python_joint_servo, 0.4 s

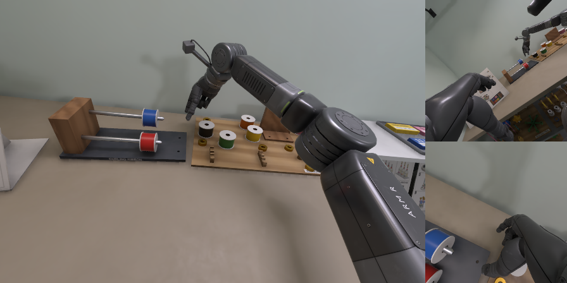R joints 119 29 -85 49 92 -72 45, 755 -206 886, -11 44 -89, 94 -24 -24, 52, tips 15 1 125, 15 92 126, 6 43 74, -10 40 66, -21 39 59. L joints 150 108 -37 128 136 -97 22, 200 331 1066, 45 -21 -87, -79 37 -50, 96, tips 15 12 123, 21 -106 124, 4 -106 125, -13 -107 122, -28 -104 102. Torso joints 97. Base. Head -24 20. Camera 241 -37 1171, 71 -39 -59, -39 -91 13
right.servo_j([2.068, 0.506, -1.475, 0.851, 1.604, -1.263, 0.779])
right.gripper.move(0.052)
right.move_thumb(0.015, 0.001, 0.125)
right.move_index(0.015, 0.092, 0.126)
right.move_middle(0.006, 0.043, 0.074)
right.move_ring(-0.010, 0.040, 0.066)
right.move_little(-0.021, 0.039, 0.059)
left.servo_j([2.610, 1.886, -0.644, 2.234, 2.373, -1.697, 0.382])
left.gripper.move(0.096)
left.move_thumb(0.015, 0.012, 0.123)
left.move_index(0.021, -0.106, 0.124)
left.move_middle(0.004, -0.106, 0.125)
left.move_ring(-0.013, -0.107, 0.122)
left.move_little(-0.028, -0.104, 0.102)
torso.move(0.097)
base.move(0.000, 0.000, 0.000)
head.move(-0.421, 0.344)

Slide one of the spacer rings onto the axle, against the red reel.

right.servo_j([2.106, 0.423, -1.548, 0.759, 1.473, -1.286, 0.570])
right.move_index(0.015, 0.093, 0.125)
right.move_little(-0.021, 0.039, 0.058)
